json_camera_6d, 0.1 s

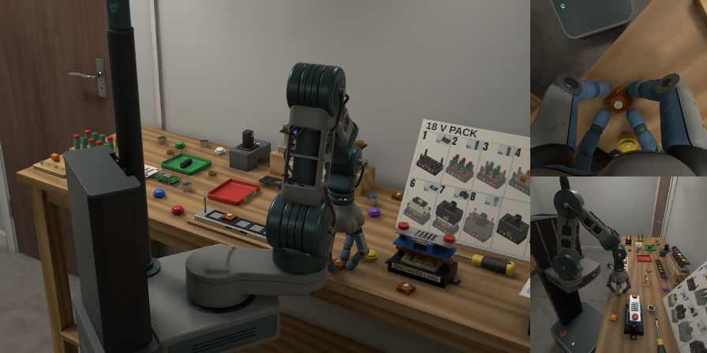R 176 202 1684, 0 92 39, 56 -33 76, 42, tips 0 -31 157, 31 0 156, 0 30 156, -31 0 156. Base. Camera 875, 0 -92 -40
{"arm": {"position": [0.176, 0.202, 1.684], "rotation": [-0.830, -0.219, 0.513, 0.558, -0.327, 0.762], "gripper": 0.042, "thumb": [0.000, -0.031, 0.157], "index": [0.031, 0.000, 0.156], "middle": [0.000, 0.030, 0.156], "ring": [-0.031, 0.000, 0.156]}, "base": [0.000, 0.000, 0.000]}

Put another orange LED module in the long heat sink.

{"arm": {"position": [0.176, 0.202, 1.683], "rotation": [-0.830, -0.220, 0.513, 0.558, -0.328, 0.762], "gripper": 0.046, "thumb": [0.000, -0.030, 0.158], "index": [0.030, 0.000, 0.157], "middle": [0.000, 0.030, 0.157], "ring": [-0.031, 0.000, 0.157]}, "base": [0.000, 0.000, -0.001]}
